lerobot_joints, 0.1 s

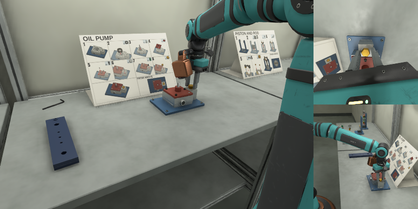R joints 41 3 103 0 74 -126, 529 -401 80, 1 0 -100, -100 7 -1, 31. Camera 120 297 375, 59 -67 -45, -74 -67 3
{"j1.pos": 40.7, "j2.pos": 2.6, "j3.pos": 103.2, "j4.pos": 0.2, "j5.pos": 73.7, "j6.pos": -126.4, "grip.pos": 28}

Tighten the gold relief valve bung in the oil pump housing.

{"j1.pos": 40.7, "j2.pos": 2.9, "j3.pos": 103.0, "j4.pos": 0.3, "j5.pos": 74.2, "j6.pos": -132.8, "grip.pos": 28}
